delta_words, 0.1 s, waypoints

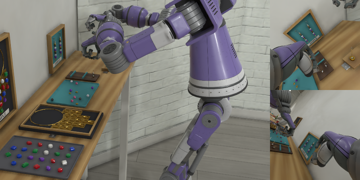R -211 573 1839, -47 74 -47, -53 -67 -52, 8, tips 17 31 106, 18 64 108, 6 43 74, -10 40 66. L -180 636 1615, -1 100 0, 94 1 -34, 1, tips 18 -34 106, 18 -57 108, 7 -44 68, -10 -41 61. Base. Camera 729, 2 44 90, 100 -4 0

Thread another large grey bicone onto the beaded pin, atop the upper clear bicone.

R right 0 open 1t500499500i500500500m500500500r500500501 L right 21 up 20 away 50 tipaway 0 close 1t499498498i500502499m500500500r500501500 B500500500
